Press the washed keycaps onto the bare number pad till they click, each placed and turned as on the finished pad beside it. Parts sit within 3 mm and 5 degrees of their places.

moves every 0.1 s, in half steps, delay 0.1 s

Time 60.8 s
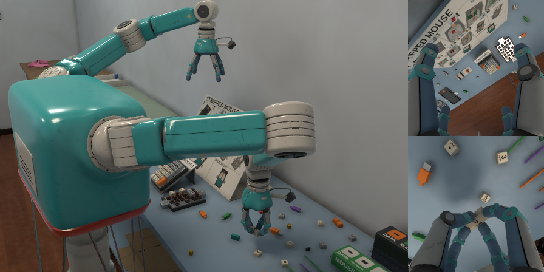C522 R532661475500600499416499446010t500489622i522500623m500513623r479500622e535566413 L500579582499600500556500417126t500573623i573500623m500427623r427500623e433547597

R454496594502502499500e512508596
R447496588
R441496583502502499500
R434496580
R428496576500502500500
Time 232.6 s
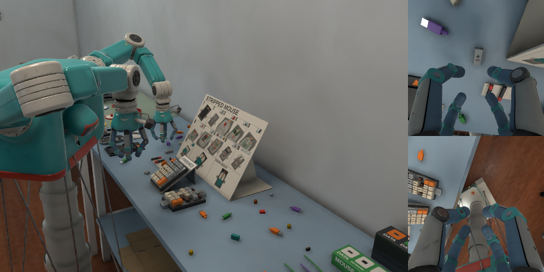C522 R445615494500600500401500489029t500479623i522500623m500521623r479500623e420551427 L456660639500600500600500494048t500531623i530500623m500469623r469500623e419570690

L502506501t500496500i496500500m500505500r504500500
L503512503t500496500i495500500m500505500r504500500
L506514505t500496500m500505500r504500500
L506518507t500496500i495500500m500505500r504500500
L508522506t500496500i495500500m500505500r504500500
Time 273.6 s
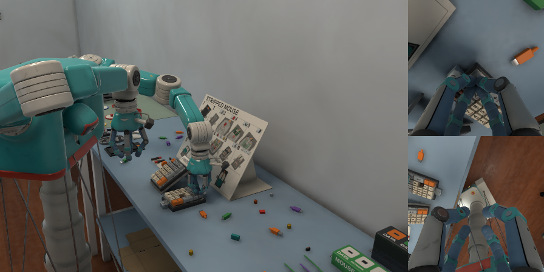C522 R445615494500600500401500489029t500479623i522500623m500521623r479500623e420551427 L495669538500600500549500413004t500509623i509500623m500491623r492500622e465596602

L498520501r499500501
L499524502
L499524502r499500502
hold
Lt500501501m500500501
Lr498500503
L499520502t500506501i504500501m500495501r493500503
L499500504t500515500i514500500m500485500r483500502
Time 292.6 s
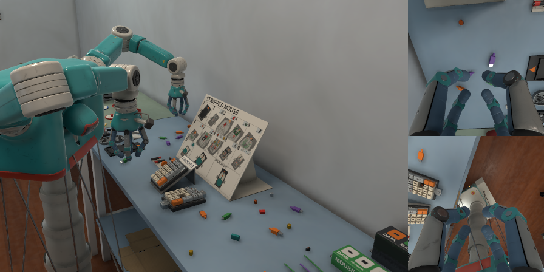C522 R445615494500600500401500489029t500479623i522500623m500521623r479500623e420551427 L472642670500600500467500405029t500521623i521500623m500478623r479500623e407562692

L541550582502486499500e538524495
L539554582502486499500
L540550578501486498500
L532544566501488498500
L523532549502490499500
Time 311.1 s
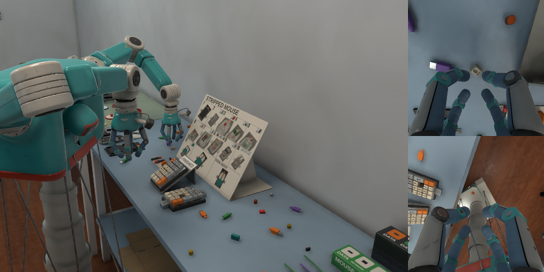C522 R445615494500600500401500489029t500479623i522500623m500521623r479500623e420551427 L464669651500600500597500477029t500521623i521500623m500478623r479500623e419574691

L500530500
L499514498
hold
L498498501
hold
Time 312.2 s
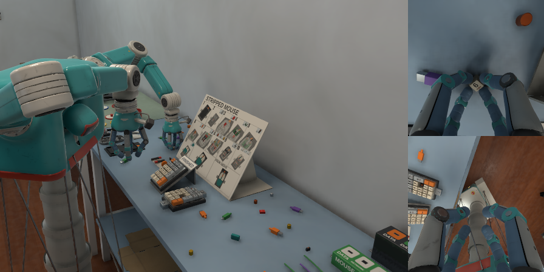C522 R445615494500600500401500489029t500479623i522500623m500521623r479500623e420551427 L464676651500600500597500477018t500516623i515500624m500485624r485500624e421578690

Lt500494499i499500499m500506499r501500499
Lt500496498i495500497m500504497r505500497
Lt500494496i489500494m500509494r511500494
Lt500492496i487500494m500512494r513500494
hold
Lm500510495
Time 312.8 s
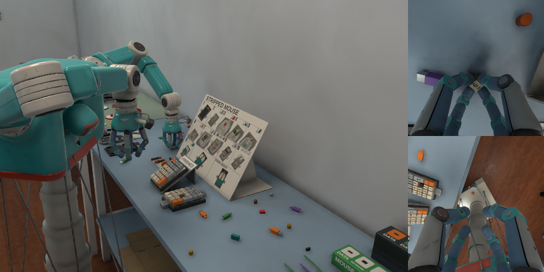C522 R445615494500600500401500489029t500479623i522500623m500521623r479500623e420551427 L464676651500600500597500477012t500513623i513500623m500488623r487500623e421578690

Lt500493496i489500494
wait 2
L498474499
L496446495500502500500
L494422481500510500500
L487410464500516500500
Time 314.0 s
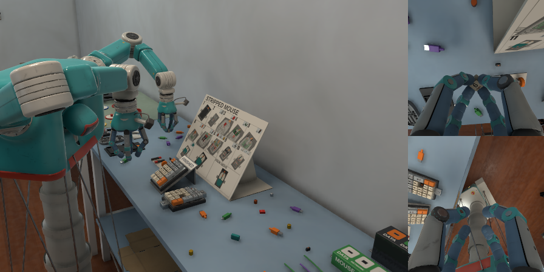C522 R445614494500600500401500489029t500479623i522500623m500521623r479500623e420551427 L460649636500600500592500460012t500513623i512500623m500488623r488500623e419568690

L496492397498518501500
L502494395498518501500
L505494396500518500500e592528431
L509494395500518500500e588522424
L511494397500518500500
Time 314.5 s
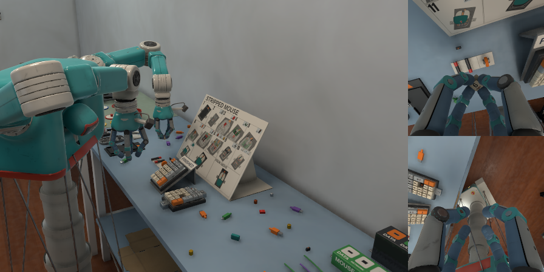C522 R445615494500600500401500489029t500479623i522500623m500521623r479500623e420551427 L459647608500600500583500445012t500513623i512500623m500488623r488500623e442576676

L518496399500518500500
L525496401498518501500
L527498402498518499500
L527502402499518498500
L529506402500518500500
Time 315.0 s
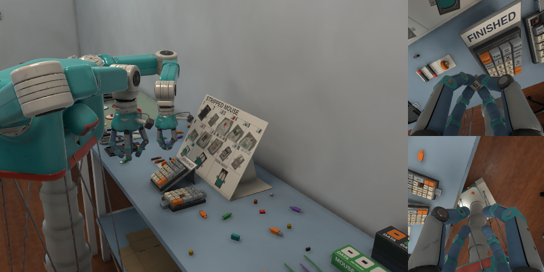C522 R445615494500600500401500489029t500479623i522500623m500521623r479500623e420551427 L465646580500600500573500431012t500513623i512500623m500488623r488500623e461582651

L529510402500518500500
L528518404499518498500
L527526407499518498500
L527534409499518498500
L524542413499518498500
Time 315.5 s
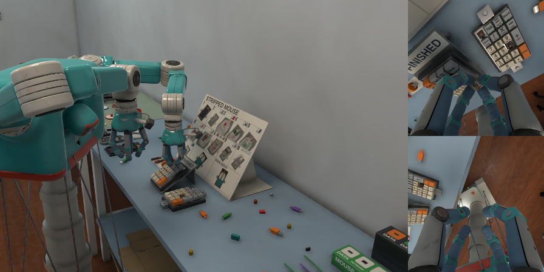C522 R445615494500600500401500489029t500479623i522500623m500521623r479500623e420551427 L473651553500600500559500420012t500513623i512500623m500488623r488500623e468587624

L519538432500516500500
L514528450498510501500
L509514472498506499500
hold
hold
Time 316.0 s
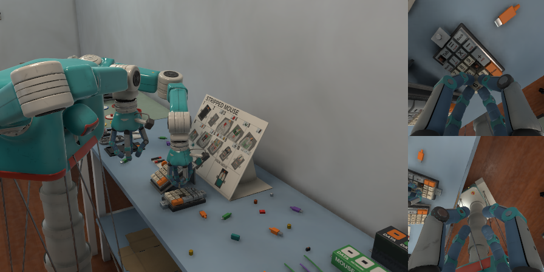C522 R445615494500600500401500489029t500479623i522500623m500521623r479500623e420551427 L478660536500600500549500413012t500513623i512500623m500488623r488500623e467593606

hold
L502512499
L504526499
L504528499
L504524499
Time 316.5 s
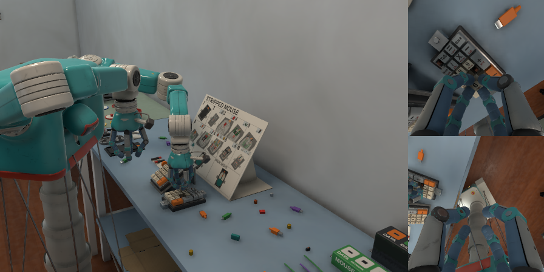C522 R445615494500600500401500489029t500479623i522500623m500521623r479500623e420551427 L479663536500600500549500413012t500513623i512500623m500488623r488500623e466595605

L500520500
L500516500
hold
L498500501
hold
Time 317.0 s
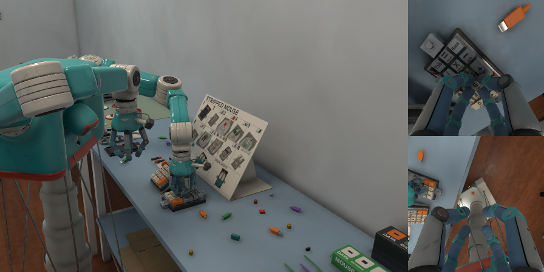C522 R445615494500600500401500489029t500479623i522500623m500521623r479500623e420551427 L480669535500600500549500413012t500513623i512500623m500488623r488500623e465598604

hold
Lt500495498i492500497m500508496r509500496
Lt500498499i497500499m500503499r503500499
Lt500501500i501500500m500499500r499500500
Lt500502500i502500500m500498500r498500500
Lt500503499i503500499m500497499r497500499
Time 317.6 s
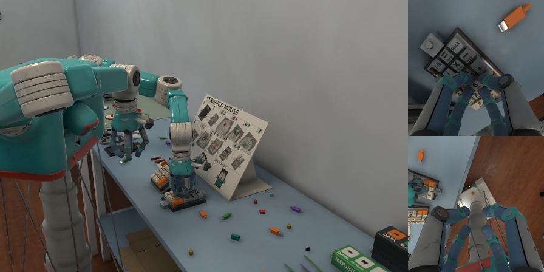C522 R445615494500600500401500489029t500479623i522500623m500521623r479500623e420551427 L480669535500600500549500413014t500515624i514500624m500487624r486500624e465598605

Lt500504499i504500499m500496499r496500499
Lt500504500i506500500m500494500r494500500
Lt500503500r495500500
Li503500500
Lt500501500
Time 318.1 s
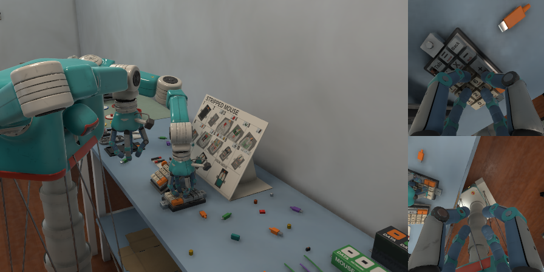C522 R445615494500600500401500489029t500479623i522500623m500521623r479500623e420551427 L480669535500600500549500413025t500519623i520500623m500481623r480500623e465598605

hold
hold
L498490501500494500500t500496500i495500500m500505500r505500500
L498484501500488500500
L498486499t500495500m500506500r505500500
L498492499500496500500t500496500i495500500m500506500r505500500
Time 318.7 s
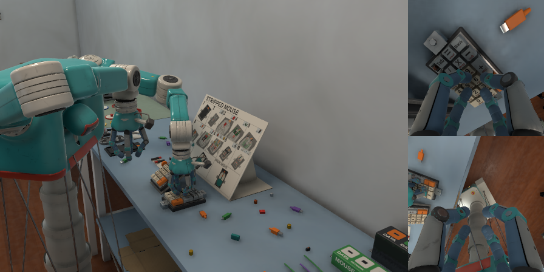C522 R445615494500600500401500489029t500479623i522500623m500521623r479500623e420551427 L480667536500600500553500415019t500517623i517500623m500484623r483500623e466597605

Lt500496500i495500500m500506500r505500500
Lt500496500i495500500m500505500r505500500
L498504501t500496500i495500500r505500500
L498508501t500496498i493500497m500508496r507500497
L500508500t500486491i479500486m500522485r522500486
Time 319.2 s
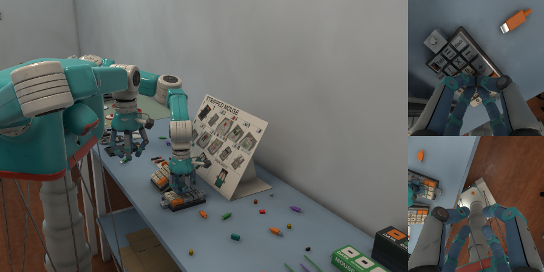C522 R445615494500600500401500489029t500479623i522500623m500521623r479500623e420551427 L480668535500600500554500416007t500511623i510500623m500490624r490500623e466597605

L500508500500502500500t500496498i493500496m500508496r508500496
L498504501500506500500t500495498i491500495m500510495r509500495
L498502501500510500500t500500501i498500500m500503499r502500499
L498508501500508500500i498500499m500502499r502500499
L498516501
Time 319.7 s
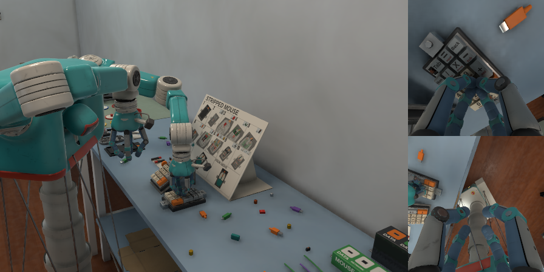C522 R445615494500600500401500489029t500479623i522500623m500521623r479500623e420551427 L480669535500600500550500413001t500508622i507500622m500494622r493500622e465598604

L498522501
L499526502i498500499
L499528502t500496498i493500497m500507497r507500497
Lt500488493i482500489m500518489r518500489
Lt500481486i472500478m500528478r528500478
Lt500480485i472500477m500529477r528500477
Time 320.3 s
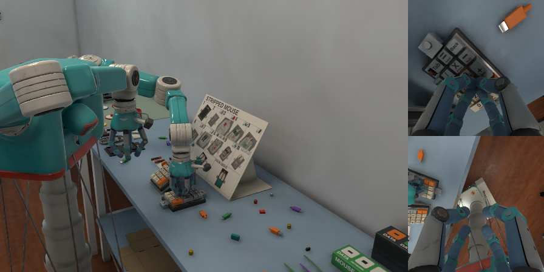C522 R445615494500600500401500489029t500479623i522500623m500521623r479500623e420551427 L480670535500600499549499413000t500508622i507500621m500494621r493500621e465599604

L497520503t500481486i473500478r527500478
L496498507502498499500t500481486i473500478m500529477
L496470514502494499500t500480485i472500476m500530475r528500476
L490436538503480497500
L482416560502468493500t500481486i473500477m500529476r528500477
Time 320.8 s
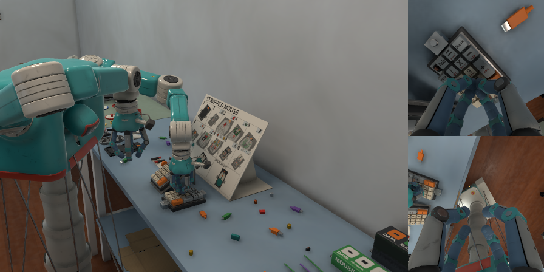C522 R446615494500600500401500489029t500479623i522500623m500521623r479500623e420551427 L480666537501600501553500415000t500506621i505500620m500494621r495500620e466597606

L480420573502464493500t500482487i474500478m500528477r527500478
L480428581503462495500t500483487i474500479m500527478r526500479
L479444590501462496500t500483488i475500480r525500480
L475458599500464494500t500484488i476500480m500526479e490462593
L474474604502464493500t500484489i476500481m500526480r524500481
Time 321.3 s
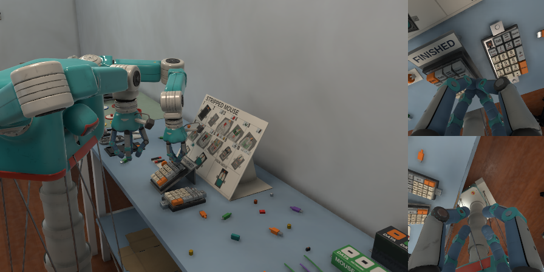C522 R445615494500600500401500489029t500479623i522500623m500521623r479500623e420551427 L474648560507600503579497438000t500506621i505500620m500494621r495500621e468585627

L475482605502462493500t500490493i483500488m500518487r517500488
L474490608500462494500t500496497i492500495m500509494r508500495
L474496608500464492500t500502500i501500500m500501499r499500500
L475502605500464492500m500501499
L477504605500464492500
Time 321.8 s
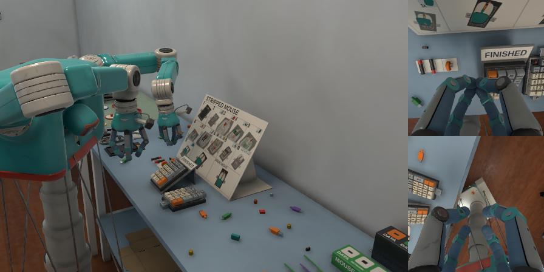C522 R445615494500600500401500489029t500479623i522500623m500521623r479500623e420551427 L468645589513599506595490470003t500509621i507500621m500493622r493500621e459579655

L477506607500464492500
L480506608498464492500t500488493i483500489m500518488r517500489
L484506607497464490500t500477483i470500472m500532471r531500472e410474583
L488506608497464490500t500475479i467500466m500534465r533500466e405468568
L493508609497462490500t500482486i474500477m500527475r526500476e401470561
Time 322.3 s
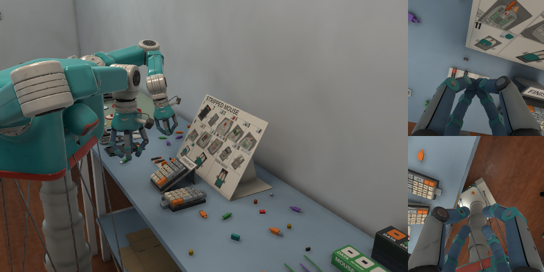C522 R445614494500600500401500489029t500479623i522500623m500521623r479500623e420551427 L463647619519598510598481504000t500506620i505500619m500494620r495500620e438575679

L497510609497464490500t500489491i482500486m500520484r518500485e405468545
L503510610497466488500t500495496i490500493m500511492r510500493
L505510609497464488500t500501500i500500499m500502498r501500499
L507510608495464489500t500503501i503500501m500499500r497500501
L509512608495464489500
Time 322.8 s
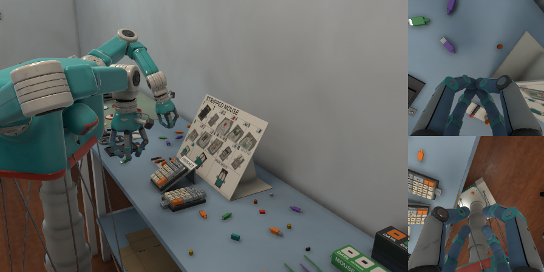C522 R445615494500600500401500489029t500479623i522500623m500521623r479500623e420551427 L463650650524596514588473538002t500508620i507500620m500492621r493500620e412565692

L509512608495464489500
L509512608494466487500t500494497i492500495m500509495r508500495
L509512608494466487500t500481487i475500479m500526478r526500479
L509512608492464488500t500472476i465500461m500536459r535500461
L511512607492464488500t500478482i470500470m500531468r530500470
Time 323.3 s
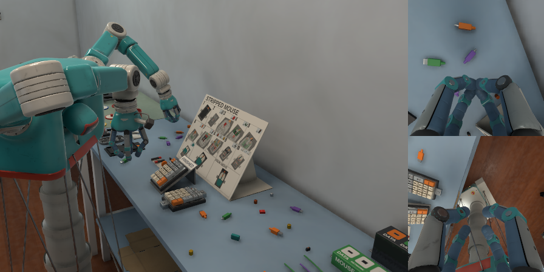C522 R445615494500600500401500489029t500479623i522500623m500521623r479500623e420551427 L466654680529594517567467567000t500506619i505500618m500494619r495500618e398559693

L509512608492466488500t500484488i477500481m500524479r523500480
L513512607492466486500t500490493i485500488m500517487r516500488
L517514606492466486500t500496497i493500495m500509494r507500495
L535520596492466486500t500503501i502500501m500500501r498500501
L554524582492468488500t500504502i504500503m500497502r496500503
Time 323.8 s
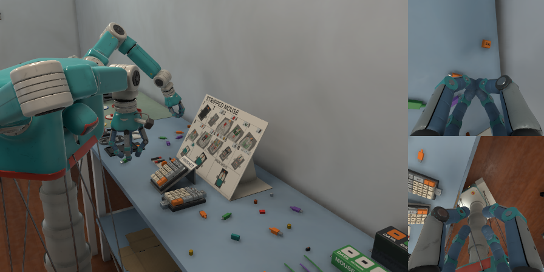C522 R445615494500600500401500489029t500479623i522500623m500521623r479500623e420551427 L470658710535591520536467587000t500507619i506500618m500493619r494500619e398559693

L557522558493476492500i504500502r497500502
L549516538496484493500i502500501
L527508519t500488492i483500488m500518487r517500488
Lt500476481i467500470m500533469r532500470
Lt500472475i464500460m500536458r536500459
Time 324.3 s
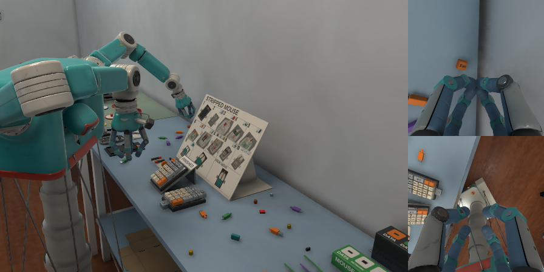C522 R445615494500600500401500489029t500479623i522500623m500521623r479500623e420551427 L482664721537590522519469593000t500507619i506500618m500494619r494500619e408569694

Lt500479482i471500471m500531469r530500470
Lt500484488i477500480m500525479r523500480
Lt500490493i484500488m500517487r516500488
Lt500496497i492500495m500509494r508500495
Lt500502501i501500501m500501500r499500501
Lt500505502i505500503m500497502r496500503
Li504500502r496500502
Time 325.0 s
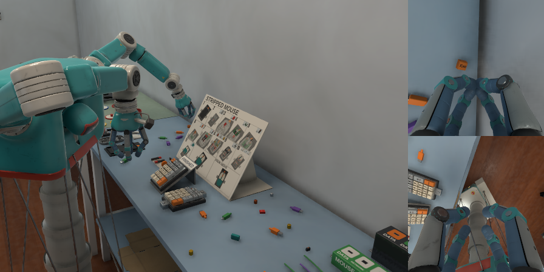C522 R445615494500600500401500489029t500479623i522500623m500521623r479500623e420551427 L482664721538590522519469593003t500508620i507500619m500492620r493500619e408569694

Lr498500501
Lt500488492i483500488m500518487r517500487
Lt500475481i467500470m500533469r533500469
Lt500472475i464500460m500536458r536500459
Lt500479483i471500471m500530469r529500471
Lt500485488i477500480m500524479r523500480
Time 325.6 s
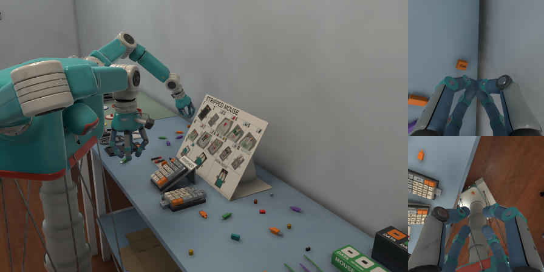C522 R445615494500600500401500489029t500479623i522500623m500521623r479500623e420551427 L482664721538590522519469593000t500505618i505500617m500495618r495500617e408569694

Lt500491493i484500488m500517487r516500488
Lt500497497i492500495m500509494r508500495
Lt500503501i501500501m500500501r499500501
Lt500505502i505500503m500497502r495500503
Lt500504502r496500502
Lt500497499i496500498m500505497r504500498
Lt500482489i476500482m500524481r524500482
Lt500472477i464500463m500535462r535500463
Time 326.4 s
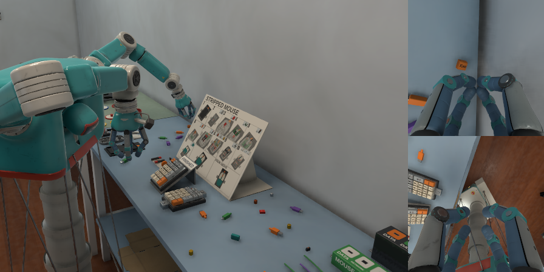C522 R445615494500600500401500489029t500479623i522500623m500521623r479500623e420551427 L482664721538590522519469593006t500511620i509500620m500492620r491500620e408569694

Li467500464m500533463r532500464
Lt500481485i473500474m500527473r526500474
Lt500487490i480500483m500521482r520500483
Lt500493495i487500491m500513490r512500491
Lt500499499i496500497m500505497r504500497
Lt500505503i505500503m500496503r496500503
Lt500505502m500496502
Lr497500502
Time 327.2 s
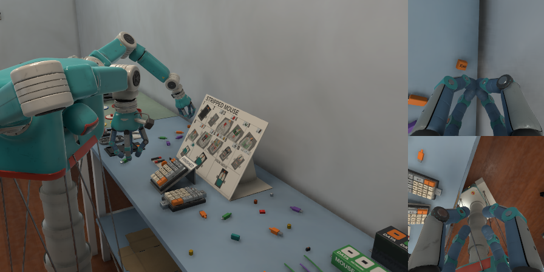C522 R445615494500600500401500489029t500479623i522500623m500521623r479500623e420551427 L482664721538590522519469593003t500508619i507500619m500492619r493500619e408569694

Lt500490493i485500490m500516489r515500490
Lt500476483i469500472m500532472r531500472
Lt500472475i464500459m500536458r536500459
Lt500479483i470500470m500531469r530500470
Lt500484487i477500479m500525478r523500479
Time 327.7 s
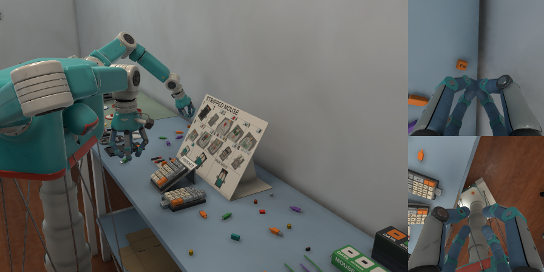C522 R445615494500600500401500489029t500479623i522500623m500521623r479500623e420551427 L482664721538590522519469593000t500506618i505500617m500494618r496500617e408569694

Lt500490493i484500488m500518487r516500488
Lt500496497i492500494m500510494r508500494
Lt500502501i500500501m500501500r500500501
Lt500505502i505500503m500496502r495500503
hold
L497508505
L494526514t500487492i481500486m500519486r519500486
L491540517t500475481i466500468m500534468r534500468e522520498
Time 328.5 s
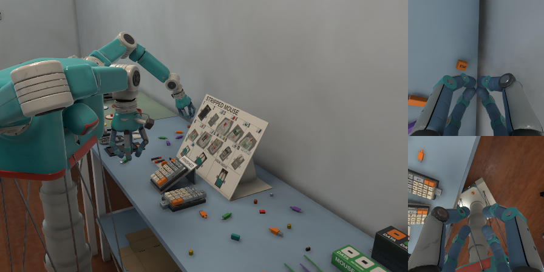C522 R445615494500600500401500489029t500479623i522500623m500521623r479500623e420551427 L482664722538590522519469593008t500512620i510500620m500490621r490500621e409570694

L492544515t500472476i465500460m500536460r535500460e522524498
L497532509t500480484i472500472m500530471r528500472
L495524506t500486489i478500481m500523480r522500481
L498512501t500491493i485500489m500516488r515500489
Lt500497498i493500496m500508495r507500496
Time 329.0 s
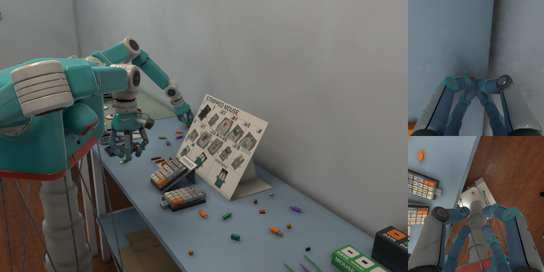C522 R445615494500600500401500489029t500479623i522500623m500521623r479500623e420551427 L480675725538590522519469593000t500506618i505500617m500494618r495500617e413575693

L493500498t500503501i502500501m500499501r498500501
L482500497t500505502i505500503m500496503r495500503
L476500497
L474502497t500501502
L474502497t500486492i482500486m500516488r518500486
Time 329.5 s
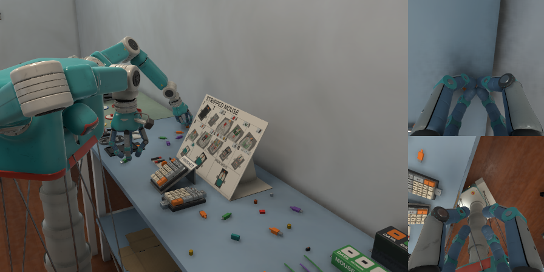C522 R445615494500600500401500489029t500479623i522500623m500521623r479500623e420551427 L478675724538590522519469593005t500511620i509500620m500492619r491500620e411574694

L474502495t500474481i468500468m500529471r533500468
L480496497t500472475i466500459m500532461r535500459
L492486500t500480483i473500472m500526473r529500472
L498486501t500486489i479500481m500520482r522500481
Lt500492494i485500489m500514490r515500489
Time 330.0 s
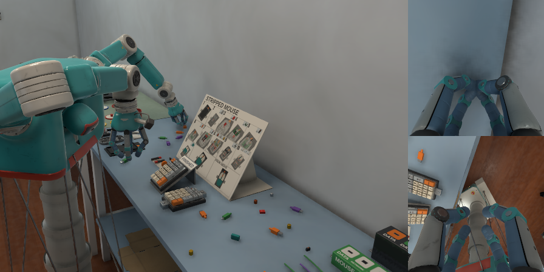C522 R445615494500600500401500489029t500479623i522500623m500521623r479500623e420551427 L473674724538590522519469593000t500505618i506500617m500495616r494500617e408571694

Lt500498498i493500496m500506497r507500496
Lt500504502i502500502m500498503r499500502
Lt500505502i504500503m500495504r496500503
Lt500504502
L498494501498498501500t500502501
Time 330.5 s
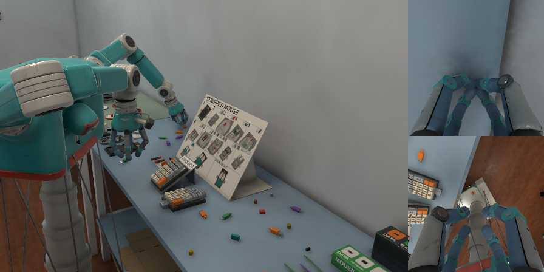C522 R445615494500600500401500489029t500479623i522500623m500521623r479500623e420551427 L473674724538590522519469593003t500509620i509500620m500492619r491500620e408571694

L498474501495496504500t500503501i503500501m500496501r497500501
L500454500490490509500t500508502i509500502m500490502r491500502
L504448499476470524500t500511502i513500502m500487502r487500502
L509454495462454540500i511500502m500489502r489500502
L513464488462456540500i506500501
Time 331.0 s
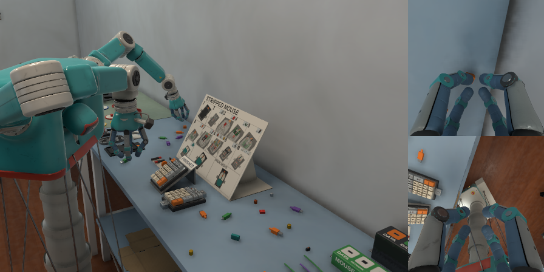C522 R445615494500600500401500489029t500479623i522500623m500521623r479500623e420551427 L473666724526595517510480597021t500518622i517500622m500483622r483500622e407568694

L511474486472464533500m500498501r498500501
L502484491487480520500
Lt500499500
L498498501i500500501m500501500
L498498501500500500500r501500500
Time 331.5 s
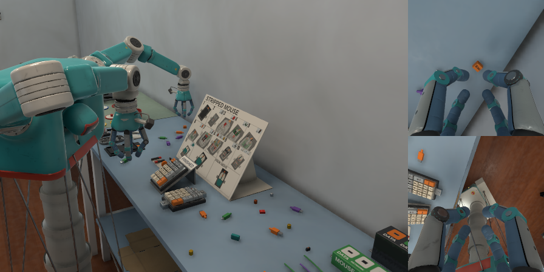C522 R445615494500600500401500489029t500479623i522500623m500521623r479500623e420551427 L474660721500600500486500599032t500522623i522500623m500477624r477500623e417574692

L498502501i499500500
L498520501m500501500
L498540501500502500500
L498554501i499500500
L501558502
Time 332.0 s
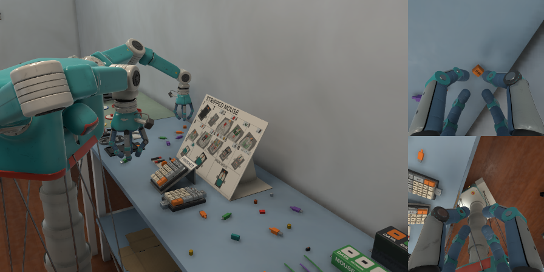C522 R445615494500600500401500489029t500479623i522500623m500521623r479500623e420551427 L474667721500600500487500599030t500521623i522500623m500478623r478500623e418576691

L503546503
L503530503
L502514501
L500502500
hold
